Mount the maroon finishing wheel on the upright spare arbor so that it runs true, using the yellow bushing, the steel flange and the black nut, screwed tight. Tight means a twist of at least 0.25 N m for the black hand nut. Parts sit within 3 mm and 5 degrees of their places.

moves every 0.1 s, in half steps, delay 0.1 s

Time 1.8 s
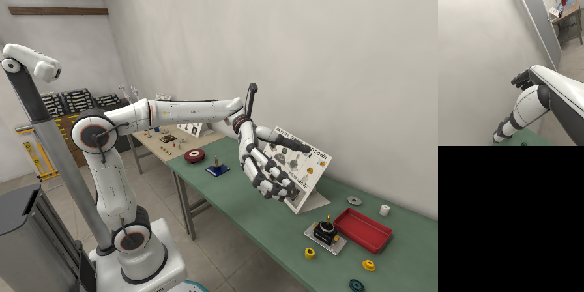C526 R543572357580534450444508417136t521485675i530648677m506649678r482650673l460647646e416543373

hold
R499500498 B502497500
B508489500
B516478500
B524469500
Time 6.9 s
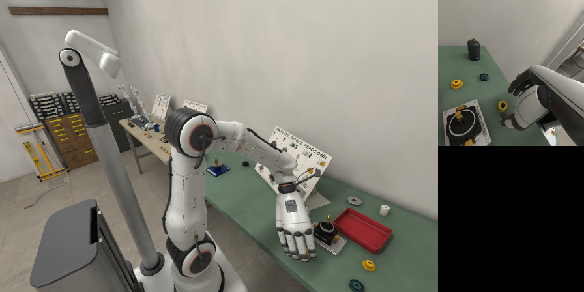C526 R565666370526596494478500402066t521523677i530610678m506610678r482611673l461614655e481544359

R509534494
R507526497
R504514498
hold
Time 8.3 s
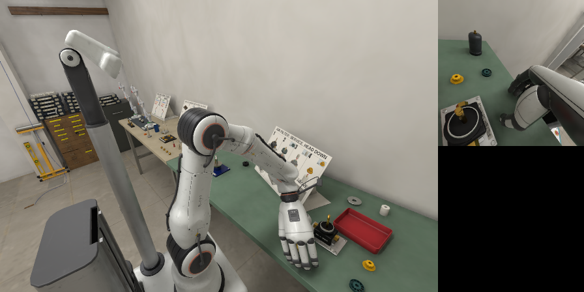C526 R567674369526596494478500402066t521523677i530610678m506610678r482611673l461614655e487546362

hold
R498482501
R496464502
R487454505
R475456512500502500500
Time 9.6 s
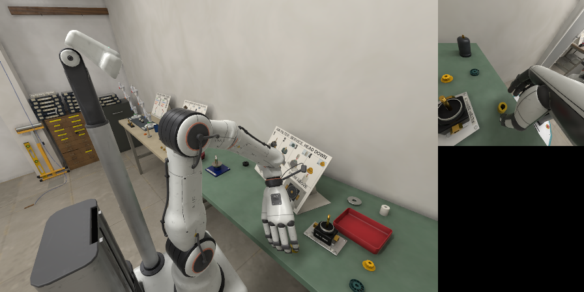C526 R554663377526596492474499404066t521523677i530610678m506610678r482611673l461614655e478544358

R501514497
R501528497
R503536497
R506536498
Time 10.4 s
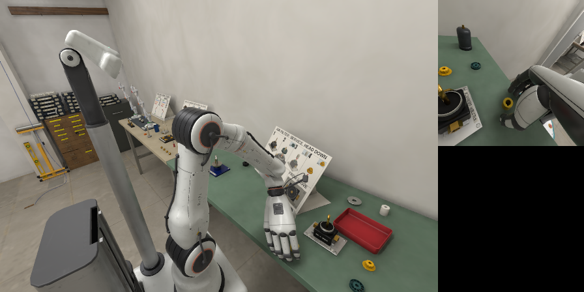C526 R556675377526596492474499404066t521523677i530610678m506610678r482611673l461614655e484546364

hold
hold
R500500500
hold
hold
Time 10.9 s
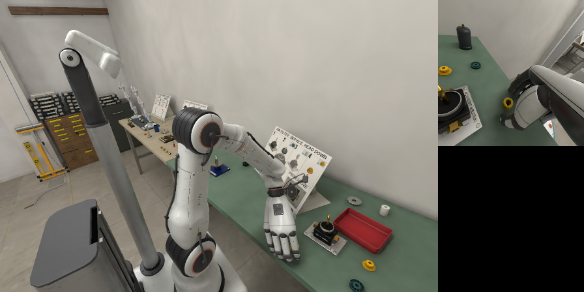C526 R556675377526596493474500404066t521523677i530610678m506610678r482611673l461614655e484546364

hold
R501502497t500506500i500494500m500495500r500494500l500495500
R501506497t500511500i500489500m500489500r500489500l500489500
R502506499t500512500i500488500m500488500r500488500l500489500
R503506501t500511500i500487500m500488500r500488500l500489500
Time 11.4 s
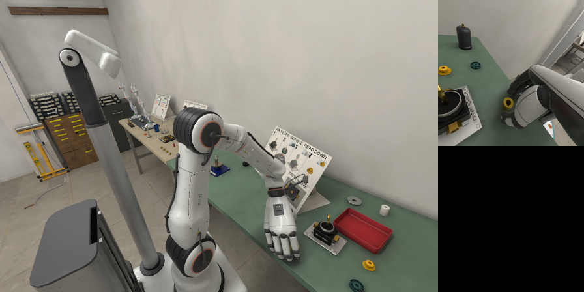C526 R555675376525597492474499404051t521530677i530602678m506603678r483608673l461606655e485546364

Rt500510500i500487500m500488500r500487500l500488500
R503506501503500497500t500510500i500487500m500488500r500487500l500488500
Rt500510500i500494500m500488500r500487499l500487500
Rt500501499i500498499m500501500r500484499l500494500
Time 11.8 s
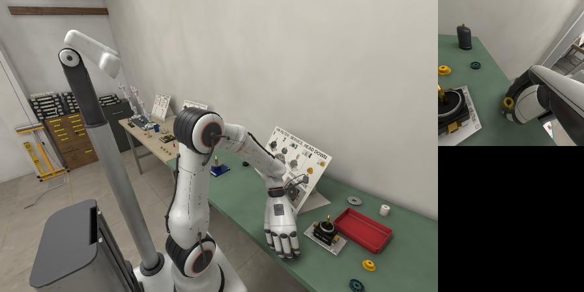C526 R556675376524597492474498403025t521541677i530588679m506586678r483598673l460589655e485546364

Rt501507497i500494497m500503499r499487499
R501504502t502514495i499489496m500501498r499494501
R501492502t502517495
R501478502i499488496m500497499r500497501l500499500
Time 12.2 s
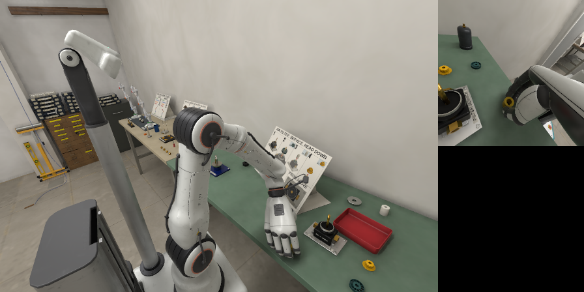C526 R556674377525597492474499403023t520543676i530588678m506587677r482588674l460587655e484546364

R500468500i499488497r500495499
R500468500t503514497
R499480498t504514497
Rt503511498i500489497
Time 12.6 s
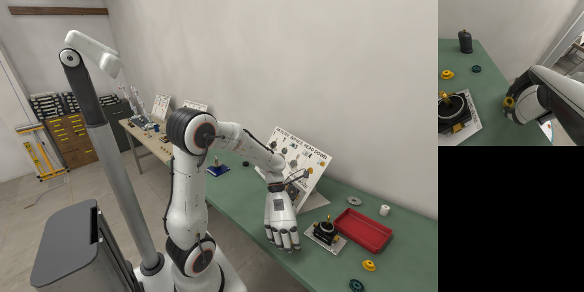C526 R556669377526596493474500403023t520544676i530589679m506587677r482584673l460586655e481545361

R501498497t503508498i500490497m500499500
hold
hold
hold
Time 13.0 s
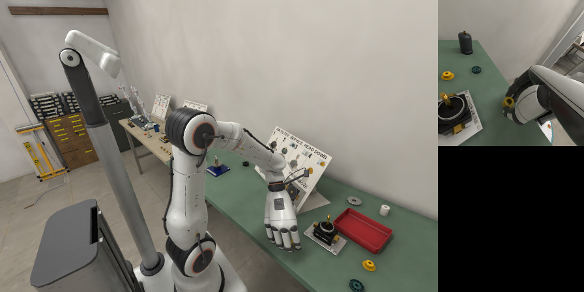C526 R556668377526596493474500403023t521543676i530588678m506586677r482583673l460586655e481545361

R492486512498492501500
R485470528499484503500
R476460547498474505500t503510498i499490497
R468458560497466508500t503512497i499489497
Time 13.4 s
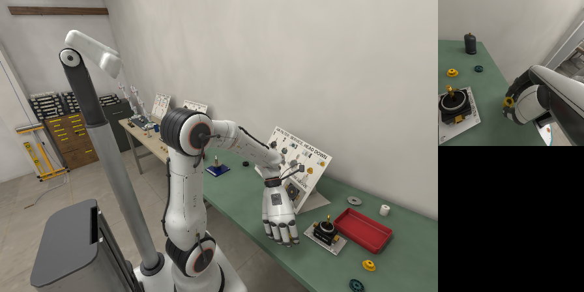C526 R554664381525597494482499402023t521543676i530588678m506586677r482583673l460586655e478544359

R464460571497464508500t503514496i499488496
R462462576499464507500t503515496m500499499
R462468576499464507500t503516496i499486496m500497499r500498500l500498500
R460470577500462506500
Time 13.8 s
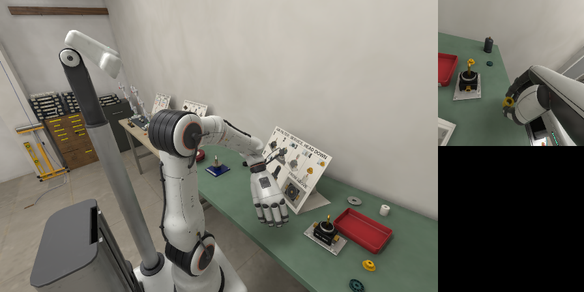C526 R544654399520598498514495401022t521544676i530589678m506586676r482583673l460585655e472543357

R461472579500462506500
R461472579500462506500
R461476579500462506500
R460476581502462506500
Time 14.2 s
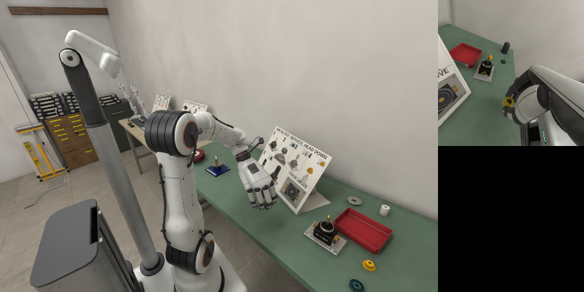C526 R536649415517599502538495408022t521544676i530589679m506585676r482581673l460584655e471543356

R460478581502462506500
R461480579502462506500
R461482580504462505500
R460482581504462505500
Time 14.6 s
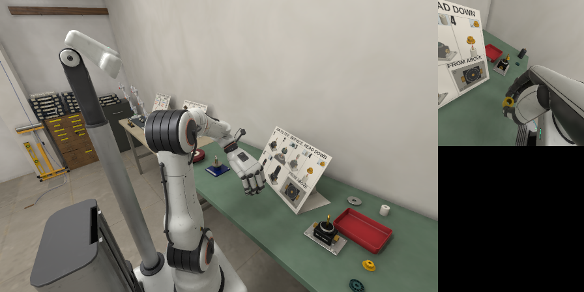C526 R526644433513599505563496422022t521544676i530588679m506585676r482581673l460584655e470543358

R460482581506462504500
R460482581506462504500
R460484581505460502500
R460486581505460502500
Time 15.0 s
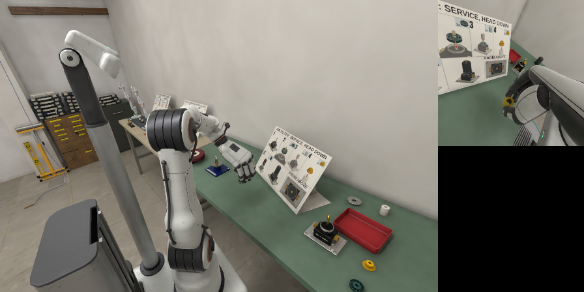C526 R517641452508599510582499443022t521544676i530588679m506585676r482581673l460584655e469544362

R460486581505462502500
R460488581507462501500t504515497
R460490583509460501500
R460490581509462501500
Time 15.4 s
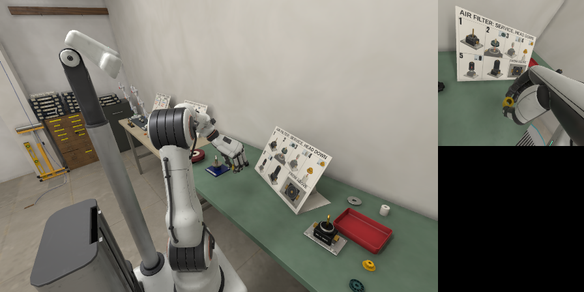C526 R507638470504599514595500469022t521544676i530588679m506585676r482581673l460584655e468544366

R458492584507462501500
R458494584509460501500
R460496583511462500500
R460498581511462500500
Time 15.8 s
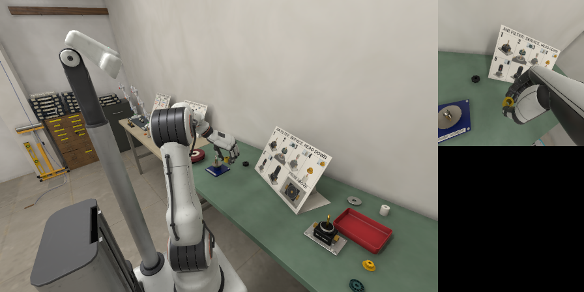C526 R498637489499598519600501498022t522544677i530588679m506585676r482581673l460584655e467546371

R460504581510462498500
R462506582510464498500
R461514585510464498500
R461522580510468498500
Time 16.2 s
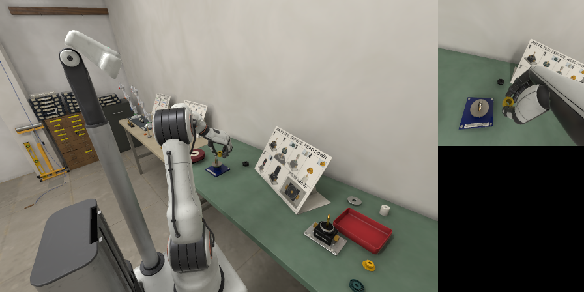C526 R487639510495597523596498529022t522544677i530588679m506585676r482581673l460584655e466549381

R469524562508480499500
R480522541
R491512521504498500500
hold
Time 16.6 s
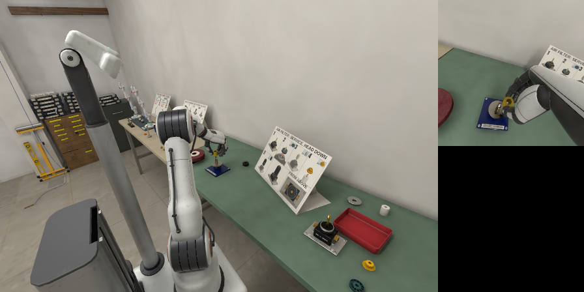C526 R482644520493597525592497538022t522544677i530588679m506585676r482581673l460584655e465552388

R502500499
R502500499503500501500
hold
hold
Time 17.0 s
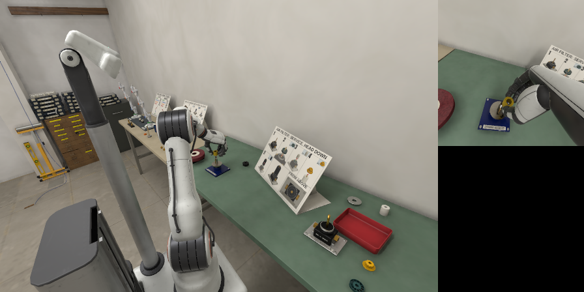C526 R482644520493596526592497538022t522544677i530588679m506585676r482581673l460584655e465552388

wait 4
R500498496
hold
hold
hold
R500504511498500501500
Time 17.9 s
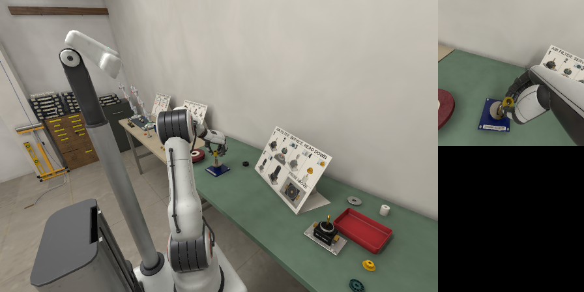C526 R482644520493596526592497538022t522544677i530588679m506585676r482581673l460584655e465551387

R500512522494500502500
R499524518
R499530509
R501528502
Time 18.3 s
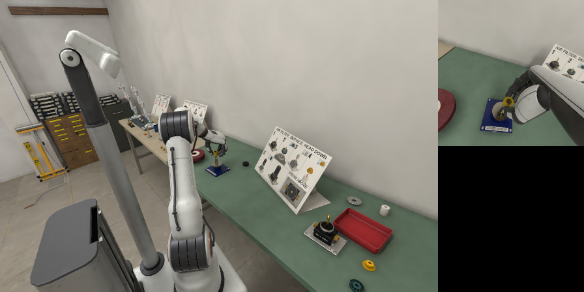C526 R482648524492597523592499538022t522544677i530588679m506585676r482581673l460584655e465554393

R500526500
R499520498500500500500
R498514496t502515495i499485495m500499500
hold
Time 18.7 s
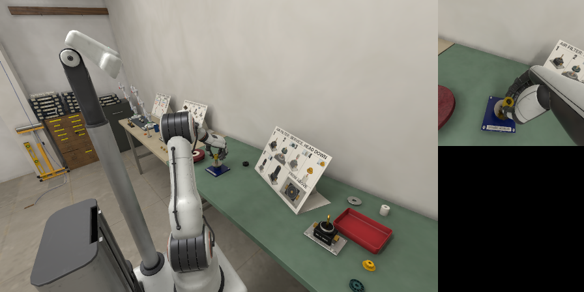C526 R482654524492597523592499538022t522544677i530588679m506585676r482581673l460584655e465555395

hold
hold
hold
R501512497
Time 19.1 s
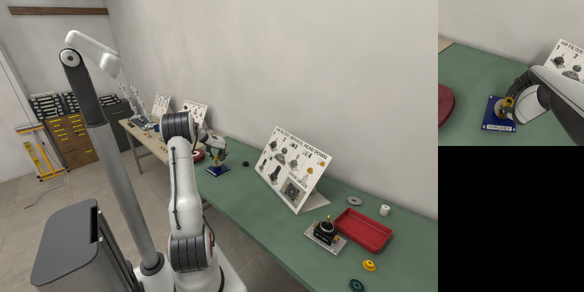C526 R482654524492597523592499538022t521544676i530588678m505585677r482581673l460584655e465555395

R499526498
R499532498500502500500
R499528498
R501522497
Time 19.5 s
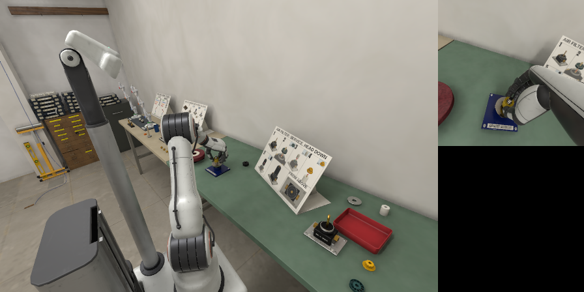C526 R482659524492597523593499538022t521544676i530588678m505585677r482581673l460584655e465557397

R501514497t504515496
R501504497
hold
hold
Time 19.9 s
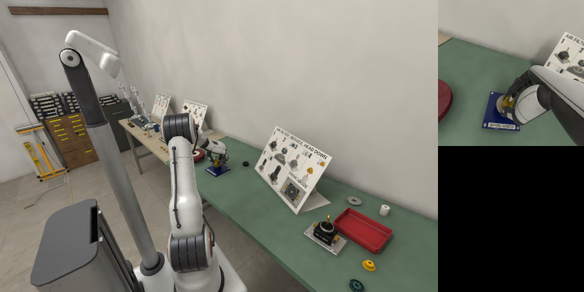C526 R482663524492597523593499538022t521543676i530588678m505585677r482581673l460584655e464557398

R499500498t504512497i499492497
Rt501492503i500523501m500510501r500508501l500502500
Rt500451501i502566491m500554499r498537502l498515502
Rt499422488i500586475m500581486r499574490l492549496
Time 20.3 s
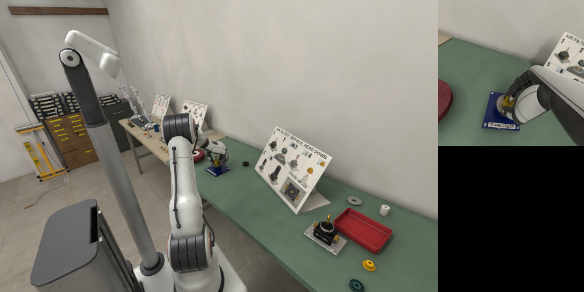C526 R482663524492597523593499538034t523540678i530600679m505591677r482586673l460585655e464557398

R501498497t499424477i499570469m500579475r501585474l492578475
Rt500449473i498534477r502565469l498573462
Rt499477483i500512490l502539473
Rt501491491i500503497m500510492r501510492l505513487
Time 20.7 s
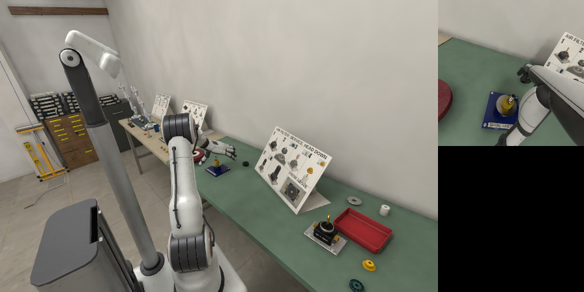C526 R482663524492597523593499538136t522450654i530683648m505679654r482683645l454673624e464557398

Rt500498496r500503497l501507491
Rt500499497r500501499
R501496497t499502501i500498503m500497504r500498503l502496505
R499480498t500509506i500492509m500490510r500491510l504489513
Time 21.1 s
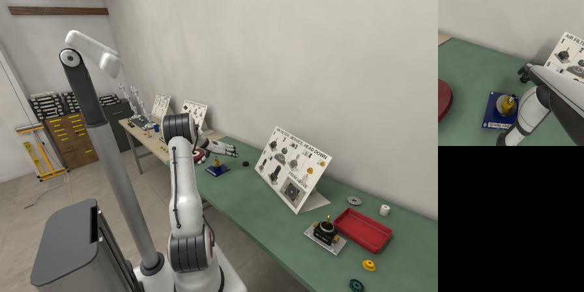C526 R482663524492597523593499538136t521448649i530684648m505685649r482685644l456678618e464557398

R496464502502500499500t500511511i500488512m500487512r500488512
R477458518504498500500t500512511i500487513m500487512r500487512l502490510
R457462539505494502500t500510508i500488511m500489510r500489510l501494505
R443472556503492503500t500509505i500494505m500495504r500495504l501496504
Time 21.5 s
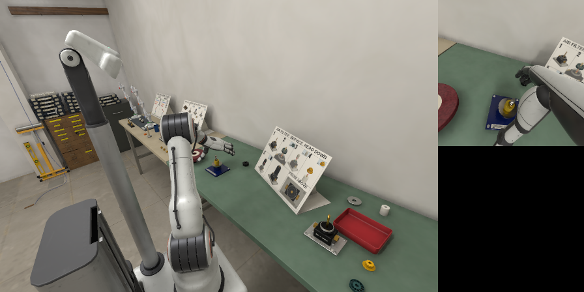C526 R477655529491596525592498539136t521462662i530670663m505669665r482670659l460664633e463557398

R434482561504492505500t500500501i500495503m500497502r500496503l500499501
R431490565506492504500i500498501
R431494565508490503500t500497498
R432500566509490505500t500500499
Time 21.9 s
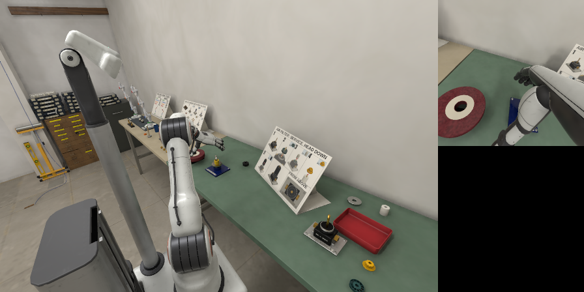C526 R461653543487595527589500545136t521463663i530665666m505666667r482666662l460663634e459565407

R434504566509492505500t500503500
R436512565509492505500t500501500
R440518559509492505500t500503502i500497501m500498501
R457520543508494503500i501500500m500500501
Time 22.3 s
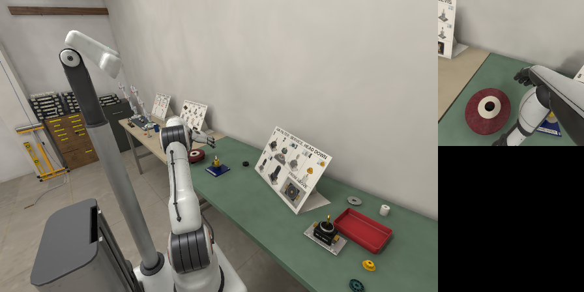C526 R447656558482594530586501550136t521466664i530664667m505666667r482666662l460663634e453576417

R475518528t500504502i500499501m500499500
R488508513t500501500i500502499m500501500
hold
hold
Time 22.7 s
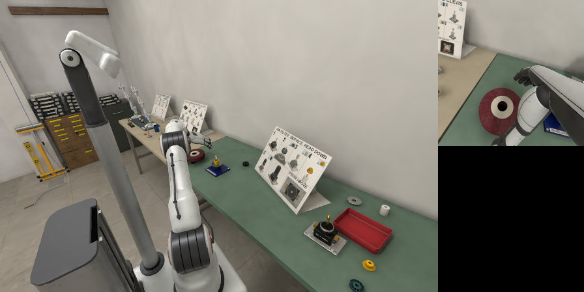C526 R443659562481593531586500551136t521469665i530664667m505665667r482666662l460663634e452581420

hold
R497514503
R496532510
R493544516
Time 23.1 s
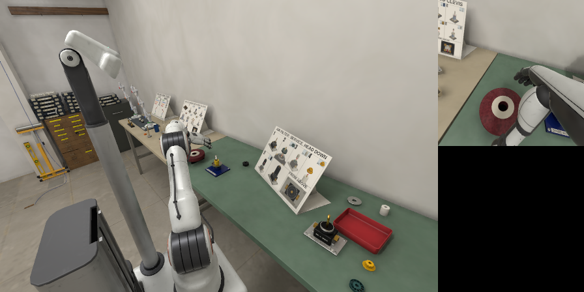C526 R442662563481593532586500551136t521468665i530665666m505666667r482666662l460663634e451583422

R492542516
R492538512
R493530509
R498514505
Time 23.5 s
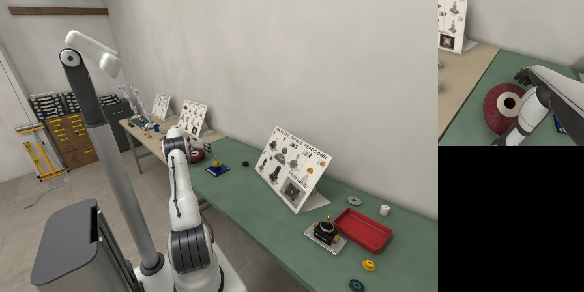C526 R441671566481593532586500552136t521468665i530665666m505666667r482666662l460663634e450590426

R500504500
hold
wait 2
Rt500504503i500495504m500494504r500495504l500494505
Rt500511508i500489508m500488508r500490508l500488509
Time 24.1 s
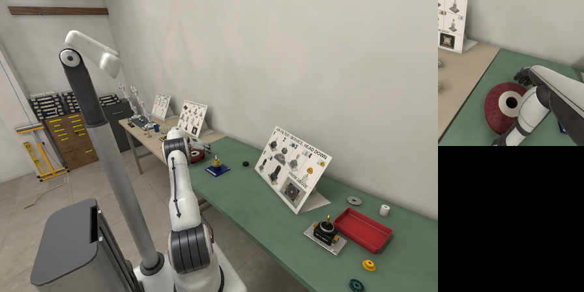C526 R440671567481593532586500551136t521469665i530665667m505665668r482665663l460661635e450590426

Rt500511507i500488508m500487508r500488508l500488509
Rt501509505i500487507m500487506r500487507l500489507
Rt501504502i500487505m500488503r500487504l500490506
Rt500499499i500488503m500489501r500488502l501490505
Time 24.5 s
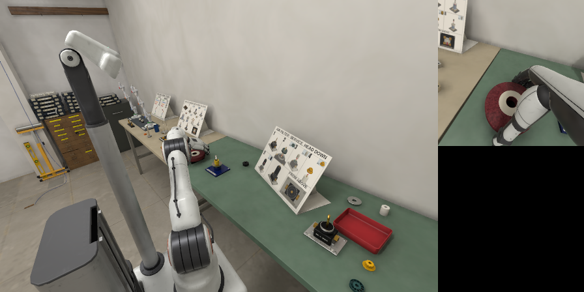C526 R440671567481593532586500551136t521479673i530650676m505648677r483649672l460646646e450590426

R499500498t500499499i500501500m500493501r500489500l501494503
Rt500516504i500499501m500498501r500499500l501500500
Rt501533507i499492502m500496501l500503499
R501498497t501544507i499480504m500491501
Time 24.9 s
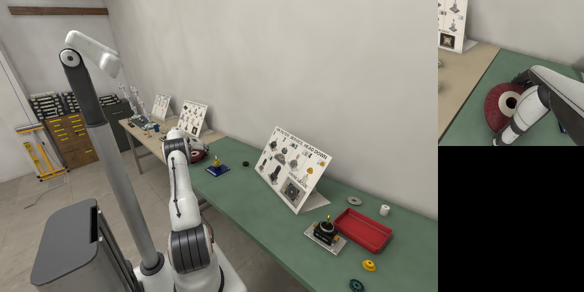C526 R440671567481593532586500551136t522482673i530650676m505646678r483643673l461642648e450590426

Rt500539505m501487501
Rt500536505i499478505m501485501r500494501
hold
Rt499536504
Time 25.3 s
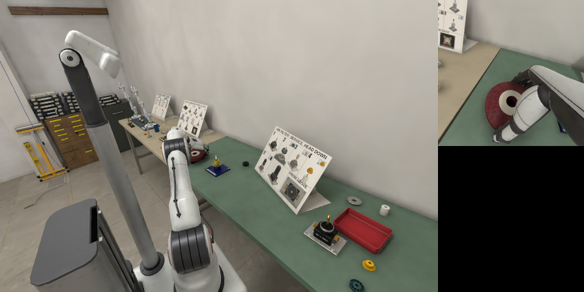C526 R440671567481593532586500552136t523484674i531649676m505647677r482643673l461643648e450590426

hold
R501492497
R501478497
R499464498t497535504i498476506m501483502r501494501
R499458498
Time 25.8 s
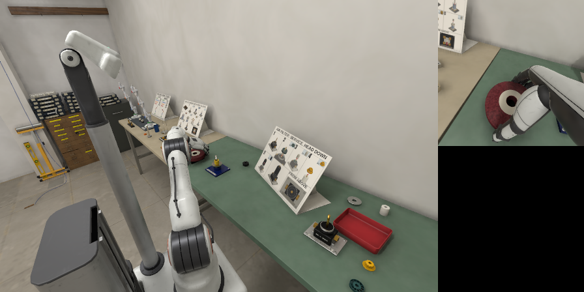C526 R441670567481593531586500551136t523485675i531651676m505649677r482644673l461643648e450590426

R499468498
R501484497t496535504
R501492497
hold
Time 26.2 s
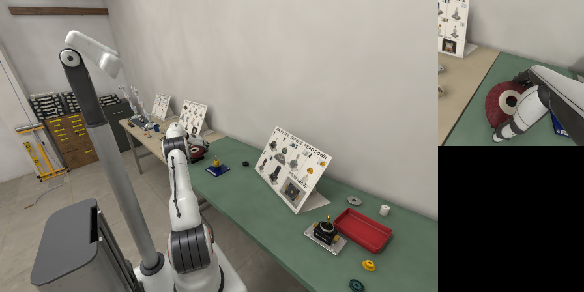C526 R440664567481593532586500551136t523484675i531652676m505649678r482644673l461643648e450588425

hold
hold
R508480488500502500500
R517462478500504500500t496534504i498474506m502483501
R535446460500506500500
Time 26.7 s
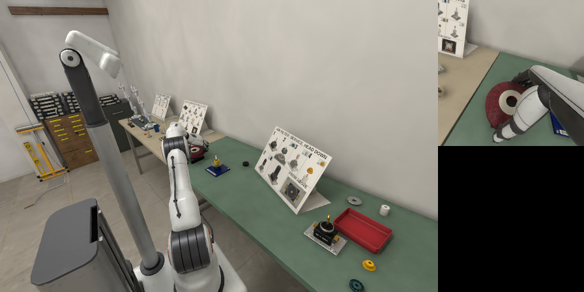C526 R442662566481593532586500551136t522484675i531651676m505649678r482644673l461643648e451584423

R550444443500508500500
R560448435500510500500
R563456431498510501500
R568464427498510501500
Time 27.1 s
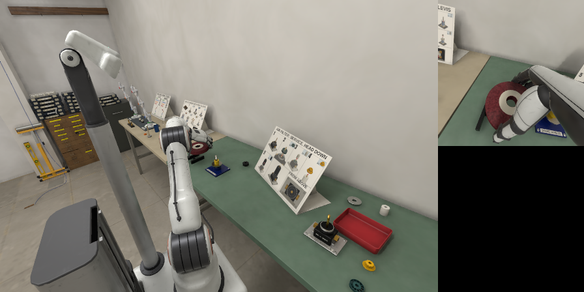C526 R453650554483592534589500545136t521484674i531651676m505649678r482644673l461643648e457568411

R569470425498510501500
R571478424497510499500
R571484424497510499500
R569494427497510499500
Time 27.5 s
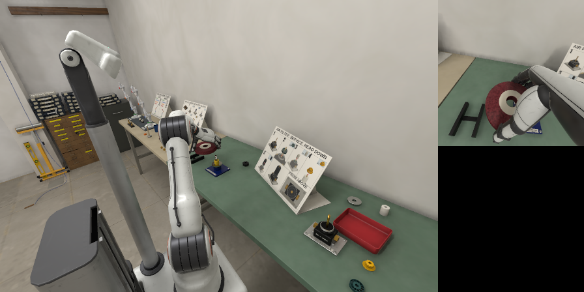C526 R466645540485592536592500539136t521484674i531651676m505649678r482644673l461643648e461559400

R563508431497510499500
R544526450
R522540474498502501500
R509542490
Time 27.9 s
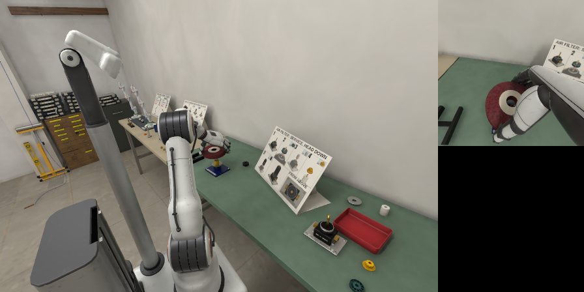C526 R480647527487592536594500534136t521484674i531651676m505649678r482644673l461643648e465553390

R503536497497502499500
R499516498
R498504496t497533504i497473506r502493501
hold
